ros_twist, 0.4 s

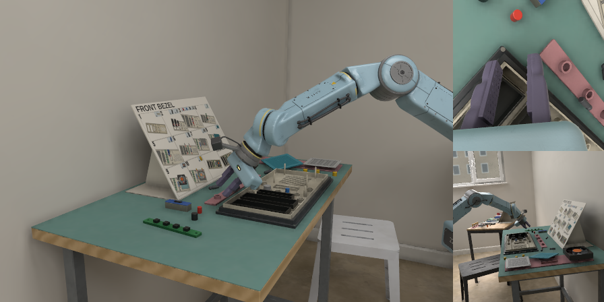R 819 -10 78, 64 -12 -76, 43 -77 48, 27. Base. Camera 806 896 352, 0 -98 -21, -100 0 0

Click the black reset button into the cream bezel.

twist: {linear: {x: 0.081, y: 0.052, z: -0.011}, angular: {x: 0.88, y: 0.01, z: -0.26}}
gripper: {position: 0.027}
cmd_vel: {linear: {x: 0.000, y: 0.000}, angular: {z: 0.000}}
